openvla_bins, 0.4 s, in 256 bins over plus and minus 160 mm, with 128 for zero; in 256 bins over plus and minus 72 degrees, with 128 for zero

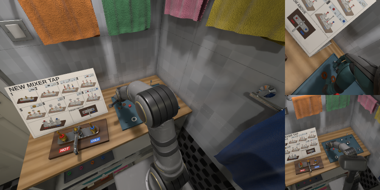R -158 66 757, 1 73 69, -51 -59 63, 22, tips 13 15 90, 14 62 91, 5 36 62. Base. Camera 624, 0 -72 -69

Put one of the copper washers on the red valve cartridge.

128 130 136 128 128 128 66 128 128 128 128 131 129 128 128 129 128 128 128
